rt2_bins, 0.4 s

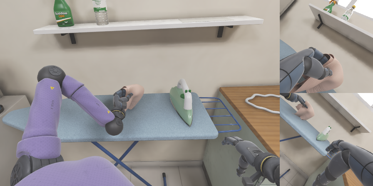R 612 -74 929, 24 30 -92, 59 71 38, 83, tips 17 -11 104, 26 92 106, 7 92 106. L 562 406 1012, 100 8 -5, 6 -97 -22, 0, tips 17 -32 107, 26 -47 108, 7 -48 108. Camera 143 -130 1420, 58 63 -51, 72 -70 -5

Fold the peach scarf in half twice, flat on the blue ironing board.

0 128 128 128 128 128 128 0 128 128 128 128 128 128 128 128 128 125 127 131 82 108 127 255 128 128 128 128 128 128 128 128 128
